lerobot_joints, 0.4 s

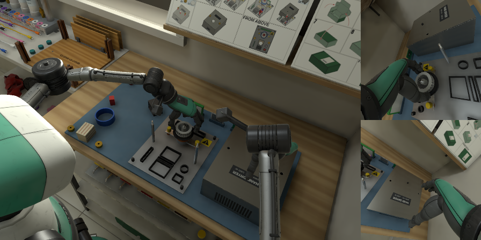R joints 128 54 -91 96 87 -77 33, 581 -208 259, 0 -1 -100, 98 19 0, 96, tips 15 -12 123, 21 106 124, 4 106 125, -13 107 122, -28 104 102. L joints 99 45 -83 96 82 -59 12, 593 95 87, 0 -1 -100, -76 65 0, 65, tips 15 -6 124, 23 -87 125, 6 -87 125, -10 -40 65, -22 -39 59. Torso joints 186. Base. Camera 179 -357 811, 44 50 -75, 78 -62 4
{"right_j1.pos": 127.7, "right_j2.pos": 53.8, "right_j3.pos": -91.3, "right_j4.pos": 96.2, "right_j5.pos": 87.4, "right_j6.pos": -77.1, "right_j7.pos": 33.1, "right_grip.pos": 100, "right_thumb_x.pos": 15.0, "right_thumb_y.pos": -12.1, "right_thumb_z.pos": 123.1, "right_index_x.pos": 21.1, "right_index_y.pos": 105.7, "right_index_z.pos": 124.2, "right_middle_x.pos": 4.0, "right_middle_y.pos": 106.4, "right_middle_z.pos": 125.3, "right_ring_x.pos": -12.5, "right_ring_y.pos": 106.7, "right_ring_z.pos": 121.6, "right_little_x.pos": -28.2, "right_little_y.pos": 104.4, "right_little_z.pos": 102.2, "left_j1.pos": 98.8, "left_j2.pos": 45.4, "left_j3.pos": -83.0, "left_j4.pos": 96.2, "left_j5.pos": 81.7, "left_j6.pos": -58.7, "left_j7.pos": 12.2, "left_grip.pos": 68, "left_thumb_x.pos": 15.1, "left_thumb_y.pos": -6.4, "left_thumb_z.pos": 124.3, "left_index_x.pos": 23.4, "left_index_y.pos": -87.0, "left_index_z.pos": 125.3, "left_middle_x.pos": 6.5, "left_middle_y.pos": -86.6, "left_middle_z.pos": 125.3, "left_ring_x.pos": -9.9, "left_ring_y.pos": -40.0, "left_ring_z.pos": 65.3, "left_little_x.pos": -21.6, "left_little_y.pos": -39.3, "left_little_z.pos": 59.5, "t1.pos": 185.8, "forward.pos": 0.0, "left.pos": 0.0, "turn_left.pos": 0.0}

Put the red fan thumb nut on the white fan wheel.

{"right_j1.pos": 127.6, "right_j2.pos": 53.8, "right_j3.pos": -91.3, "right_j4.pos": 96.3, "right_j5.pos": 87.4, "right_j6.pos": -77.1, "right_j7.pos": 33.2, "right_grip.pos": 100, "right_thumb_x.pos": 14.9, "right_thumb_y.pos": -12.0, "right_thumb_z.pos": 123.1, "right_index_x.pos": 21.1, "right_index_y.pos": 105.6, "right_index_z.pos": 124.3, "right_middle_x.pos": 3.9, "right_middle_y.pos": 106.3, "right_middle_z.pos": 125.3, "right_ring_x.pos": -12.6, "right_ring_y.pos": 106.7, "right_ring_z.pos": 121.6, "right_little_x.pos": -28.2, "right_little_y.pos": 104.3, "right_little_z.pos": 102.2, "left_j1.pos": 102.3, "left_j2.pos": 47.2, "left_j3.pos": -82.8, "left_j4.pos": 96.5, "left_j5.pos": 83.9, "left_j6.pos": -61.3, "left_j7.pos": 13.1, "left_grip.pos": 67, "left_thumb_x.pos": 15.0, "left_thumb_y.pos": -8.0, "left_thumb_z.pos": 124.3, "left_index_x.pos": 23.3, "left_index_y.pos": -85.5, "left_index_z.pos": 125.3, "left_middle_x.pos": 6.5, "left_middle_y.pos": -85.2, "left_middle_z.pos": 125.3, "left_ring_x.pos": -9.9, "left_ring_y.pos": -40.1, "left_ring_z.pos": 65.4, "left_little_x.pos": -21.5, "left_little_y.pos": -38.7, "left_little_z.pos": 59.7, "t1.pos": 186.3, "forward.pos": 0.0, "left.pos": 0.0, "turn_left.pos": 0.0}
